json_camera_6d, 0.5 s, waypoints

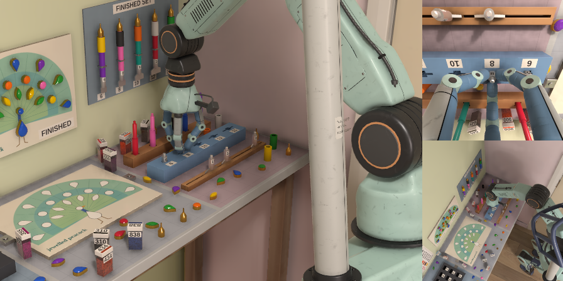R -69 9 1618, -2 91 41, -93 14 -35, 12, tips 0 -14 146, 12 7 146, -12 6 146. Camera 733, 2 -91 -41
{"arm": {"position": [-0.069, 0.009, 1.618], "rotation": [0.374, 0.390, -0.842, -0.927, 0.139, -0.347], "gripper": 0.012, "thumb": [0.000, -0.014, 0.146], "index": [0.012, 0.007, 0.146], "middle": [-0.012, 0.006, 0.146]}}

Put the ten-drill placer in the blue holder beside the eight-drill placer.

{"arm": {"position": [-0.014, -0.046, 1.621], "rotation": [0.373, 0.391, -0.841, -0.927, 0.138, -0.347], "gripper": 0.024, "thumb": [0.000, -0.019, 0.146], "index": [0.018, 0.010, 0.146], "middle": [-0.018, 0.010, 0.147]}}
